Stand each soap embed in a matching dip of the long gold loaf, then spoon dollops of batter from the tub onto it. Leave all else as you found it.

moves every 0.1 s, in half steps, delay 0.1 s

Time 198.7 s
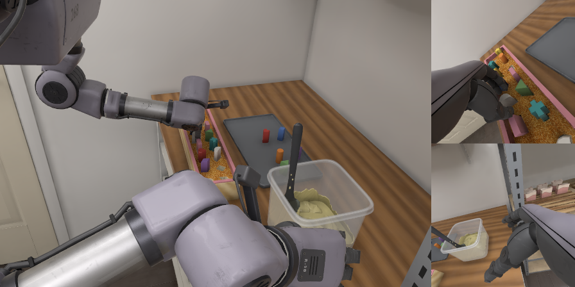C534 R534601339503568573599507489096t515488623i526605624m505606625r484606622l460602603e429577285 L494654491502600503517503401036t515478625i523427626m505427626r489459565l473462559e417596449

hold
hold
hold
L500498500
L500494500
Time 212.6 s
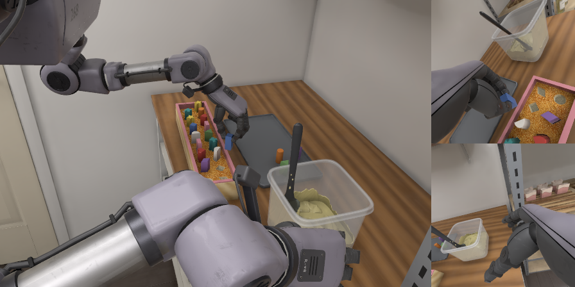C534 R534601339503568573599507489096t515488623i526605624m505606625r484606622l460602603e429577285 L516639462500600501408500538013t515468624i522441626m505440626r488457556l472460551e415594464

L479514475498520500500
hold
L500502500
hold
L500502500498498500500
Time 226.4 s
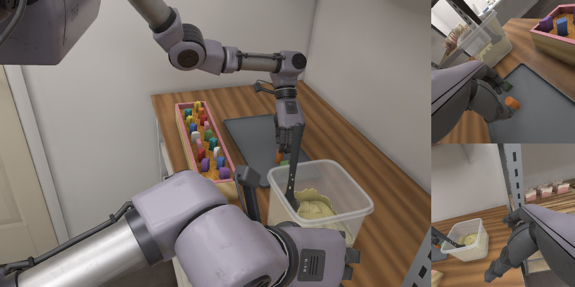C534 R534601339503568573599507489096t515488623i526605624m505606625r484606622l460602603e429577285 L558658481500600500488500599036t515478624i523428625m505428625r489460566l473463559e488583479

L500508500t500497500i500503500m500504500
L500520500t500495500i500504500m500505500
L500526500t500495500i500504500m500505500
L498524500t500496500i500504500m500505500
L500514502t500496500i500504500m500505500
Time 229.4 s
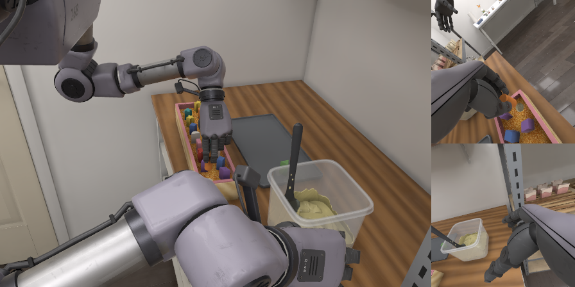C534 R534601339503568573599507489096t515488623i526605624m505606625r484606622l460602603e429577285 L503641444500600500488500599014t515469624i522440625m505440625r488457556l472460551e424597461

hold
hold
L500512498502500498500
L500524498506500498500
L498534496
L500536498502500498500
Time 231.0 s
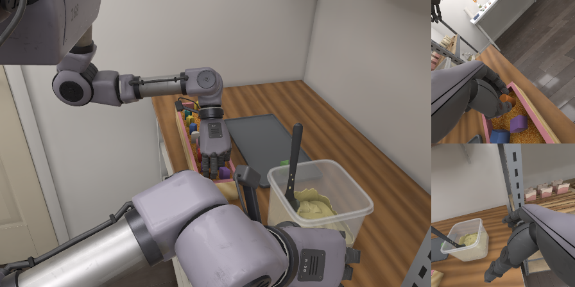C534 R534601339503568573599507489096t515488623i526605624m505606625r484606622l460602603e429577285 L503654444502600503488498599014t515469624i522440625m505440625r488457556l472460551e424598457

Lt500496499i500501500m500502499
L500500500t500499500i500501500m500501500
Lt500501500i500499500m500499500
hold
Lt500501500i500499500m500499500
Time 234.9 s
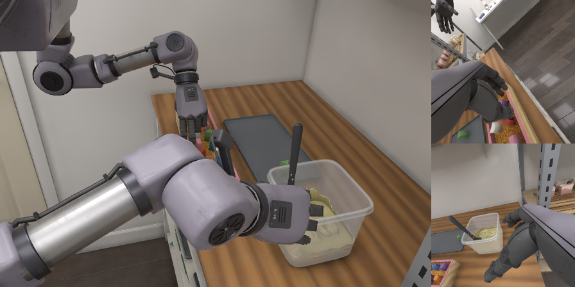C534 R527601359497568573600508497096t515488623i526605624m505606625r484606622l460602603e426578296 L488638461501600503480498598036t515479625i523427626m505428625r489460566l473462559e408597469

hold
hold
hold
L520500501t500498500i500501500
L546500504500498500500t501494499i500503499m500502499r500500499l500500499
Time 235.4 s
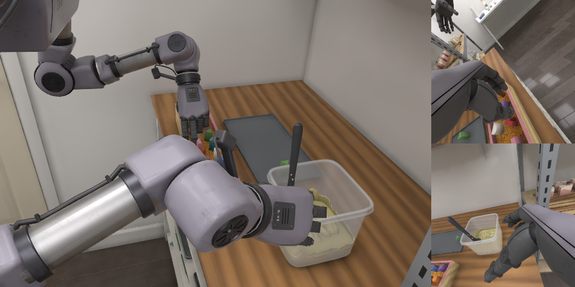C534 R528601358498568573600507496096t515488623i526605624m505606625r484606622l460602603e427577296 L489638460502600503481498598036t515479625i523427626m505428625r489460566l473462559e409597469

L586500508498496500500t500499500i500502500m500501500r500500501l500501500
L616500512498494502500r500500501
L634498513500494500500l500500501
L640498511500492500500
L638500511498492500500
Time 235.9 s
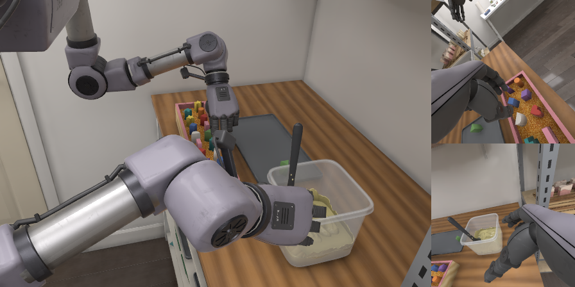C534 R528601358498568573600507496096t515488623i526605624m505606625r484606622l460602603e427578296 L511638462501600502477498597033t515477624i523429626m505429625r489460566l473463559e431600470

L638502513498494500500
L637516515500494498500
L636534513500492498500
L612558510
L588578508500496498500
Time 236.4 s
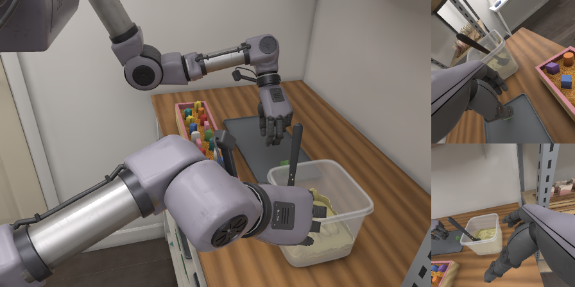C534 R528601358498568573600507496096t515488623i526605624m505606625r484606622l460602603e427578296 L547641465500600500471500596033t515477625i523429626m505429625r489460566l473462560e465592471

L554580505
L526564503500498498500
L506544500
hold
hold
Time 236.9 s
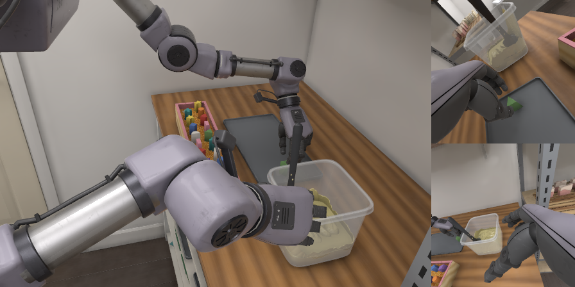C534 R528601358498568573600507496096t515488623i526605624m505606625r484606622l460602603e427577296 L560657466499600499469500595033t515477625i523429626m505429625r489460567l473462560e483581472

hold
L500504500t500499500i500501500
L498514500500498500500t500495500i500505500m500504500
L498524500t500494500i499506500m500505500
L498526500500498500500t500495500i499506500m500505500
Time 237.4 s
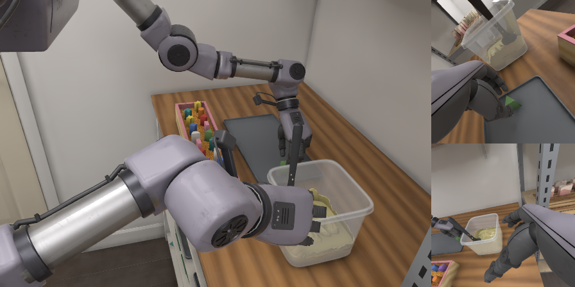C534 R528601358498568573600507496096t515488623i526605624m505606625r484606622l460602603e427577296 L560658466500600500469500595032t515477625i523430626m505429625r489460566l473462560e484581472

L500518500t500495500i499506500m500505500
L500510500t500496500i499506500m500505500
L500504500t500496500i499506500m500505500
Lt500495500i499506500m500505500
Lt500499500i500503500m500505500
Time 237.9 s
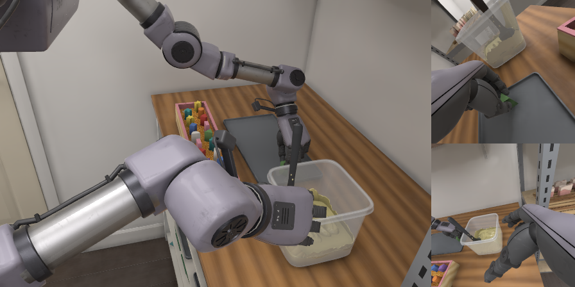C534 R528601358498568573600507496096t515488623i526605624m505606625r484606622l460602603e427577296 L559663466500600500468500595014t515468625i522441626m505438625r489460566l473462560e486579472

Lt500500499i500501499m500506499
Lt500500499m500506499
Lm500506499
L500496500m500506500
L500476500t500497499m500501499
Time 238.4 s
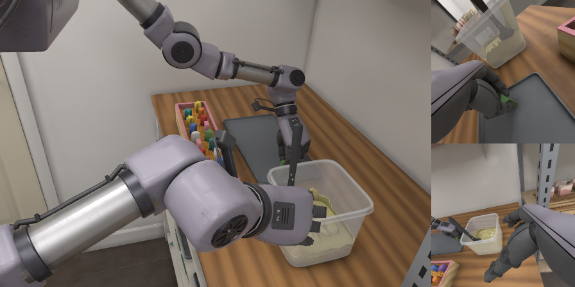C534 R528601358498568573600507496096t515488623i526605624m505606625r484606622l460602603e427577296 L559663466500600500468500595012t515470625i521443625m505444626r489460567l473462560e486579472

L498452502t501492498i500503499m500502498r500500499l500500499
L487418513t501488497i500505499m500504497r500500497l500500497
L471398529500502500500t501487497i500506498m500507497
L443408555500506500500r500500497l500500497
L420434576500510502500r500500497
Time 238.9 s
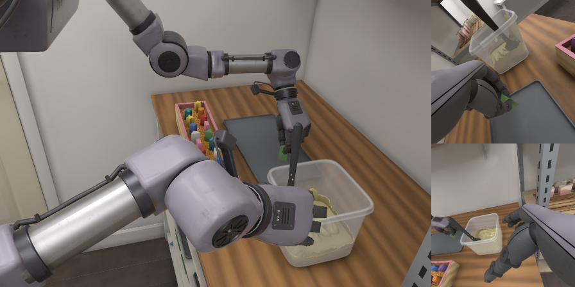C534 R528601358498568573600507496096t515488623i526605624m505606625r484606622l460602603e427577296 L557648469501600500468500595010t515468624i521443625m505444626r489460564l473462557e476586473

L405466591500510502500r500500497l500500498
L403490593500510502500r500500497l500500498
L399500595500510502500
L399502597500512502500t500489497r500499497l500499498
L403502593498512500500
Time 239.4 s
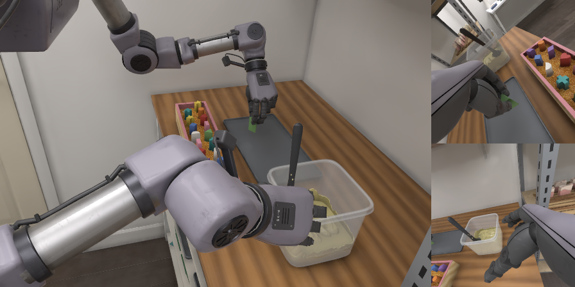C534 R528601358498568573600507496096t515488623i526605624m505606625r484606622l460602603e427577296 L534639490500600501476499597009t515468624i521443625m505444626r489460560l473462554e454591494

L401502595498510500500
L401500595500510502500r500499498l500499498
L403500591500510502500t501491497m500506497
L403500593498510500500t500493498i500504499m500505497r500499499l500499499
L401500593498510500500r500499500
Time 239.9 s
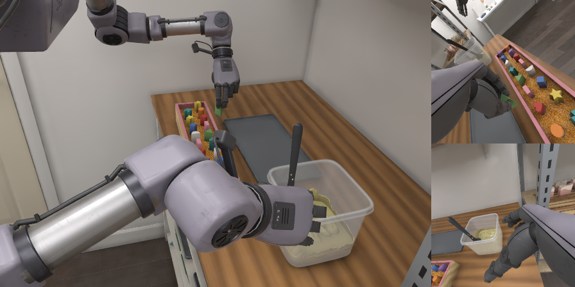C534 R528601358498568573600507496096t515488623i526605624m505606625r484606622l460602603e427577296 L509639514500600501486500599009t515468624i521443625m505444626r488458556l472461551e432580520

L403500593500510500500t500492498m500505498
L412502584500510502500
L433508565500508502500
L454514544
L477512521500502500500
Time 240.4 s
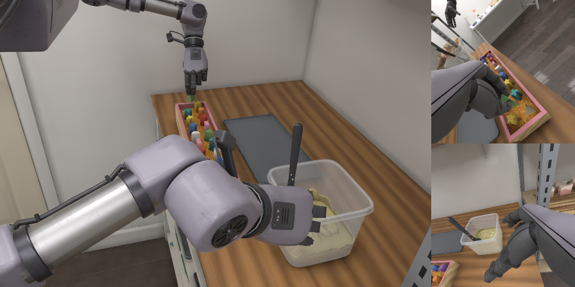C534 R527601358498568573600507496096t515488623i526605624m505606625r484606622l460602603e427577296 L487640536500600500494500600010t515468624i521443625m505444626r488457556l472460551e419559537

hold
hold
hold
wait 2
L502500498
hold
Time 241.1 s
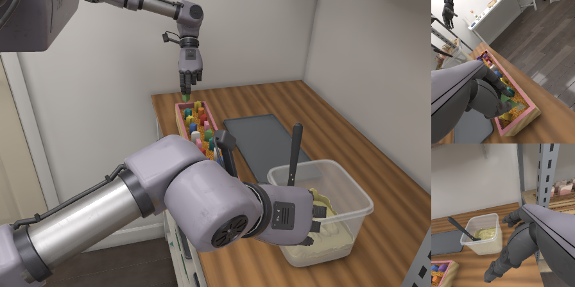C534 R528601358498568573600507496096t515488623i526605624m505606625r484606622l460602603e427577296 L484641538500600500495500600010t515468624i521443625m505444626r488457556l472460551e419558537

hold
hold
L498512498498502498500
L494524494498504498500
L494536494498504498500
L498536498
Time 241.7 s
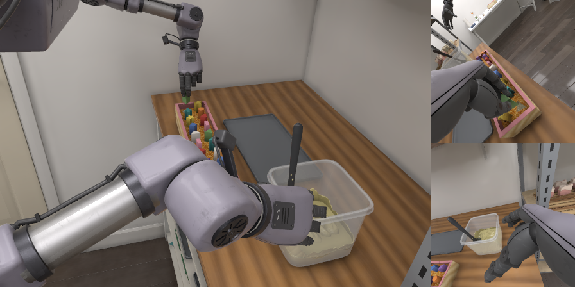C534 R528601358498568573600507496096t515488623i526605624m505606625r484606622l460602603e427577296 L484644538501600499496501600010t515468624i521443625m505444626r488457556l472460551e419560536

L500532500
L500526500
L500522500
L502518500
L500514500
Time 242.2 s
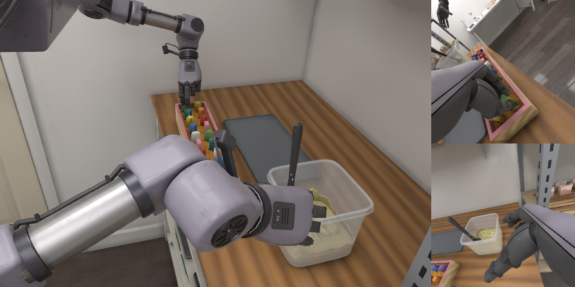C534 R528601358498568573600507496096t515488623i526605624m505606625r484606622l460602603e427577296 L483651537501600499497502600010t515468624i521443625m505444626r488457556l472460551e421568531

L500512500
hold
hold
hold
hold
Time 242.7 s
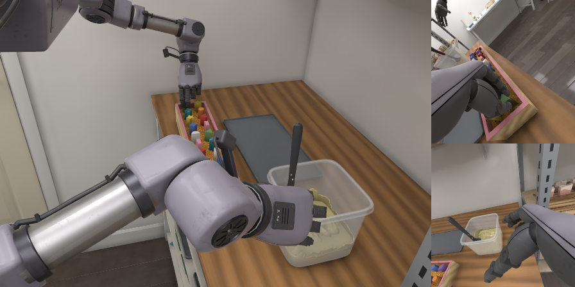C534 R528601358498568573600507496096t515488623i526605624m505606625r484606622l460602603e427577296 L483654537501600499497501600010t515468624i521443625m505444626r488457556l472460551e423570529

hold
Lt500496499i500502499m500503499
L500502500t500501500i500501500m500501500
Li500499500m500499500
hold
Lt500501500i500498500m500499500
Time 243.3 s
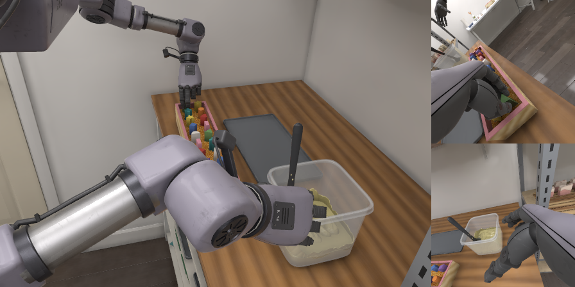C534 R528601358498568573600507496096t515488623i526605624m505606625r484606622l460602603e427577296 L483654537501600499497501600013t514470624i521442625m505443626r488457556l472460551e423570529

Lm500498500
Lt500505500i501494500m500494500
Lt500507500i501488500m500487499r500502505l500501504
Lt500508500i501488500m500487499r500501505
Lt501504500i501493500m500493500r500501505l500501505
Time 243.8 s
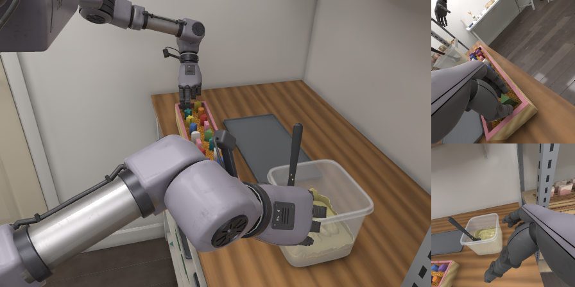C534 R528601358498568573600507496096t515488623i526605624m505606625r484606622l460602603e427577296 L483654537501600499497501600027t514475624i522433625m505433625r488459559l473461554e423570529

Lt501504500i500498500m500498500r500501505l500501504
Lr500501504l500501504
Lt500503500i500501500r500501503
Lt500501500
Lr500500501
hold
L500498500
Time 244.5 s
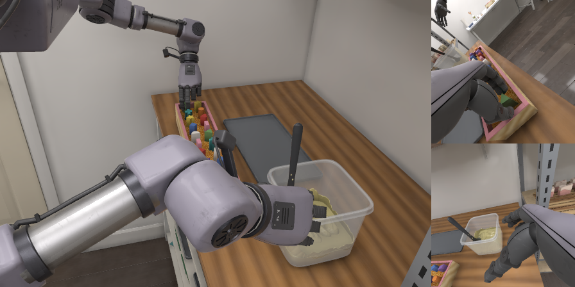C534 R528601358498568573600507496096t515488623i526605624m505606625r484606622l460602603e427577296 L483654537501600499497501600035t515479624i523429625m505429625r489460566l473462560e423570529

L500494500
L500486500t500499500
L500474500t500498500
L500462500
L500452502
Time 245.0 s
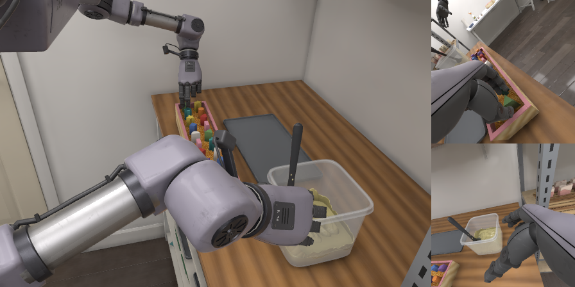C534 R528601358498568573600507496096t515488623i526605624m505606625r484606622l460602603e427577296 L483650537501600499497501600034t515478624i523429625m505429625r489460566l473462560e421568531

L500444502
L500442500
L500456500
L500478500
hold
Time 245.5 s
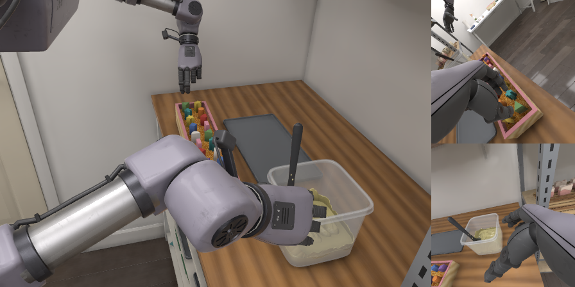C534 R528601358498568573600507496096t515488623i526605624m505606625r484606622l460602603e427577296 L483638538501600499497501600033t515477624i523429625m505429625r489460566l473462560e418554539

hold
L500500500
Lt500501500i500498500
Lt499508502i501490502m500495501r500501505l500500501
Lt499520502i502479502m500483502r500499524l501503514
Lt500528500i503471499m500477502r499473550l499490538
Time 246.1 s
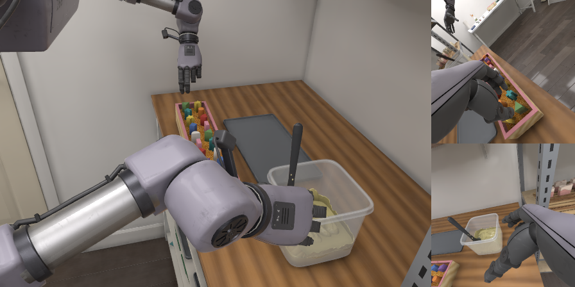C534 R528601358498568573600507496096t515488623i526605624m505606625r484606622l460602603e427577296 L483638537501600499497501600044t515483626i523422627m505426626r489461570l473463561e418553540

Lt501525497i502480498m500476500r496446548l492457546
Li501488497m500481498r495438526l487437526
Ll490453504
Lr498483498l495477494
Ll498491496
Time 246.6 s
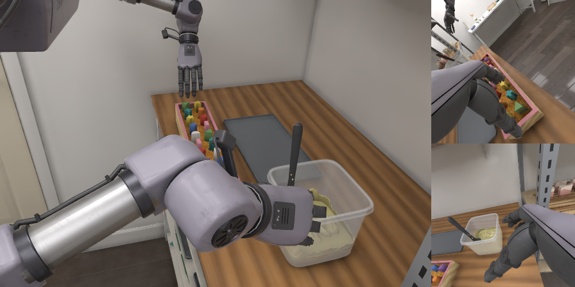C534 R528601358498568573600507496096t515488623i526605624m505606625r484606622l460602603e427577296 L483638537501600499497501600096t515512623i526397625m505395626r484397623l462404606e418553540

B498502496
B493507484
B485514468
B477522451
B471528438
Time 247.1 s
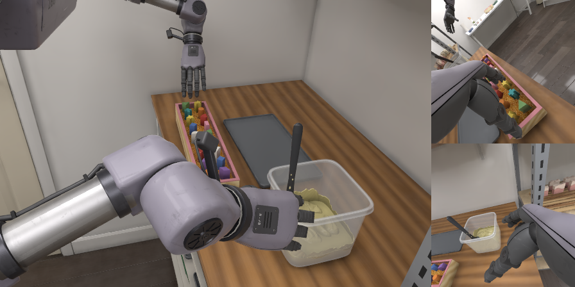C534 R521601355502568573599507490096t515488623i526605624m505606625r484606622l460602603e419577298 L487638537501600499503501600096t515512623i526397625m505394626r484394622l460398603e421553542

B468531431
B467533429
B468532431
B472529438
B478522451
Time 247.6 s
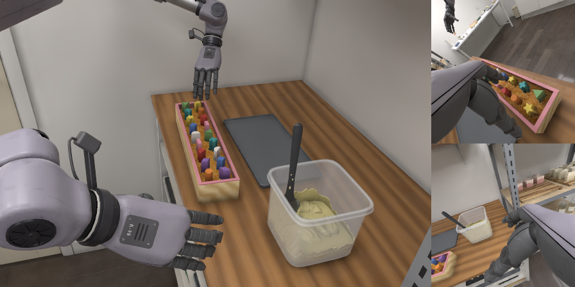C534 R488601350520568571594507467096t515488623i526605624m505606625r484606622l460602603e377577318 L499638534501600499527501596096t515512623i526397625m505394626r484394622l460398603e437553555

B484515466
B492507482
hold
hold
hold
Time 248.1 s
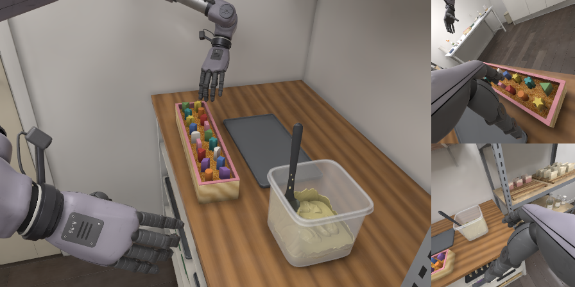C534 R477601349526568569591507459096t515488623i526605624m505606625r484606622l460602603e360577330 L504638532501600498535501594096t515512623i526397625m505394626r484394622l460398603e445553559

hold
hold
L505504482498502494500t500499500i500501500m500501500r500501500l500501500
L512510461499506488500t500496501i500504500m500504500r500504500l501503502
L520516425495510478500t500493501i499506500m500508500r501507500l501505503
L529516395492512468500t500491501i499506499m500510500r501509500l502507503
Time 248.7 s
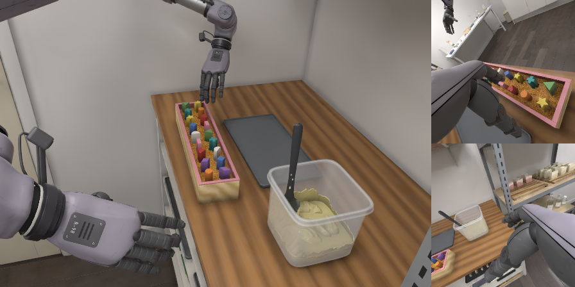C534 R477601349525568569591507459096t515488623i526605624m505606625r484606622l460602603e360577330 L505639528505600498537500593096t515510623i525401627m505395626r484396622l461400604e444555558

L530510375488510461500t500490501i500505499m500510500r501510500l502507503
L531504367484506459500t499490500i499506499m500510500r501511500l501506502
L531494367482502461500t499489500i499508500m500510500r501511500l501505501
L529486367480498461500t500490500i499510500m500511500r501510500l501506500
L527476367476494461500t500490500i499510500m500511500r501510500l501507499
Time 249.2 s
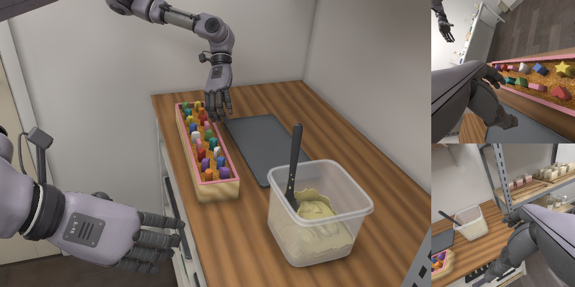C534 R477601349525568569591507459096t515488623i526605624m505606625r484606622l460602603e360578330 L514640497535593486543497590068t515495625i524412626m505412626r486412622l464414610e437571548

L525468367472490463500t500490500i499509500m500505500r500505500l502507499
L522460371470486464500t500497500i500504500m500505500r500505500l500502499
L522454371468480466500t500497500i500503500r500504500l501503500
L520446373466474468500i500503499m500501499
L522440377463470470500t501494499i500505499m500502499
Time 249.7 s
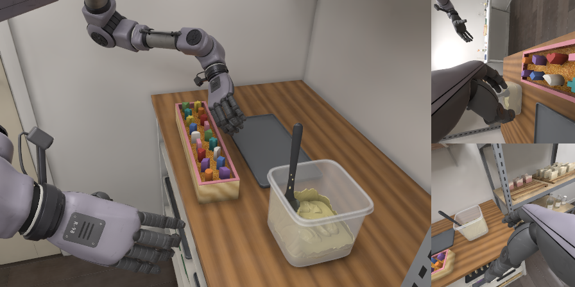C534 R477601349526568569591507459096t515488623i526605624m505606625r484606622l460602603e360578330 L522631463564571472534507594046t515484625i523423626m505423626r487423622l465422609e426589526

L526434379459464472500t500500499i500501500m500501500
L534436386459460474500t499500500i500498501
L554456413469466478500t500501500i500498500
L571478441479476483500i500499500
L563506473
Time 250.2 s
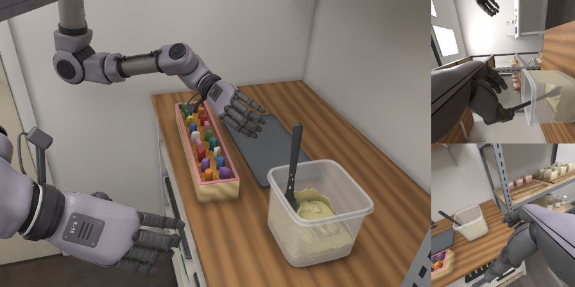C534 R477601349525568568591507459096t515488623i526605624m505606625r484606622l460602603e360578330 L531615435586545476509533594042t515482624i523425626m505425625r487425622l466424609e415599486

L541524490
L518524499
hold
hold
hold
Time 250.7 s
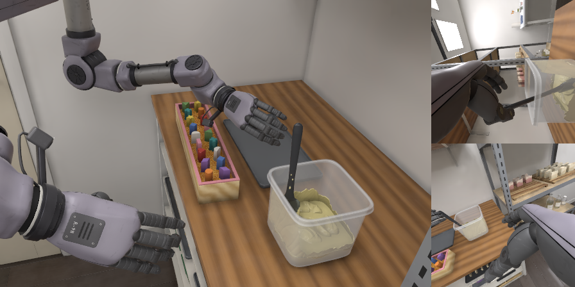C534 R477601349526568569591507459096t515488623i526605624m505606625r484606622l460602603e360577330 L541618431589541479506536593042t515481624i523425626m505425625r487425622l466424609e422600483

L512502497502498502500t500497500i500504500m500504500r500504500l501503500
L524506493502496502500t500496500i499505500m500505500r501506500l501505500
L539512490500496502500t500496500i499506500m500505500r501506500l501505500
L542520492500496500500t500497500i499506500m500505500r501506500l501505500
L538518494t500497500i499506500m500505500r501506500l501505500
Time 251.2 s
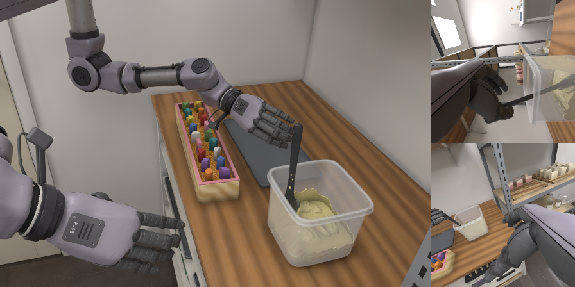C534 R477601349526568569591507459096t515488623i526605624m505606625r484606622l460602603e360577330 L546619430589542481504536593032t515478624i522431626m505430625r487431622l467429609e426600480

L528514493t500497500i499506500m500505500r501506500l501505500
L516508497t500497500i499506500m500505500r501506500l501505500
L508506498t500496500i499506500m500505500r501506499l501505500
L502502498t500496500i499506500m500505500r501506499l501505500
Lt500496500i499506500m500505500r500506500l501505500
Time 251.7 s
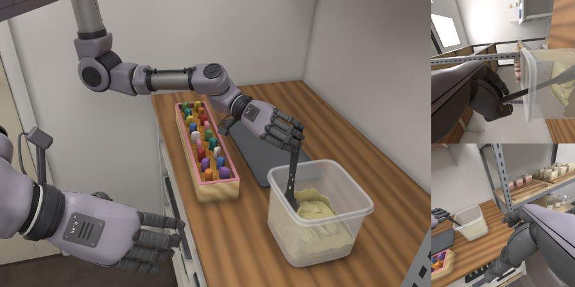C534 R477601349526568569591507459096t515488623i526605624m505606625r484606622l460602603e360577330 L552622429589542481503535593019t515473624i522440626m505438625r488441622l469437609e433600480

Lt500496500i499507499m500505500l501505500
Lt500496500i499506499m500505500r500505500l501505500
Lt500495500i500502499m500505499r500504500l501505500
Lt499500500m500506500l501505500
Lt500493498i500505498m500501499r500504500l501506500
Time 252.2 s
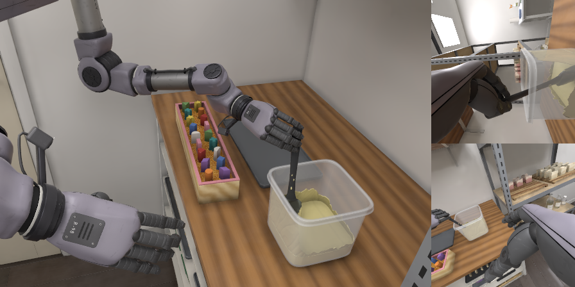C534 R477601349525568569591507459096t515488623i526605624m505606625r484606622l460602603e360577330 L552622428589542481503535593007t515468625i521446625m505446625r489448622l470445610e433600479

Lt502479492i499513495m500504497
Lt504467485i499518492m500507495
Lt504465483i498519491m500508496r501507497l500502499
Li498520491m500509496l500504499
Lt504466483i498521490l500503499
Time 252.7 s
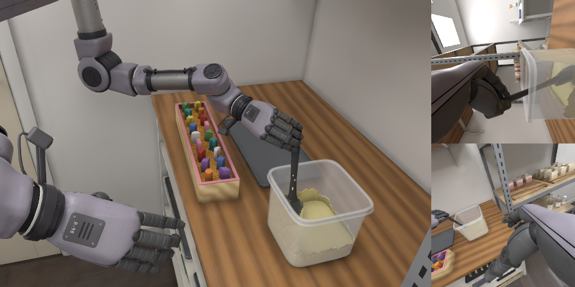C534 R477601349525568569591507459096t515488623i526605624m505606625r484606622l460602603e360577330 L552622429589542481503535593003t515465623i521448625m505447624r489451622l471450609e433600479

Ll500502499
hold
hold
Ll499500500
L504498500502500500500
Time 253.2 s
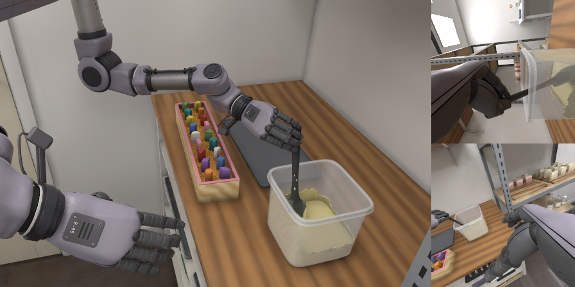C534 R477601349525568569591507459096t515488623i526605624m505606625r484606622l460602603e360577330 L552622429589542481503535593002t515465624i521448625m505448625r489452622l472452609e433600479

L510492498506504500500
L520486497512510499500
L536478494520516497500
L542480496518520497500
L532498506496514498500
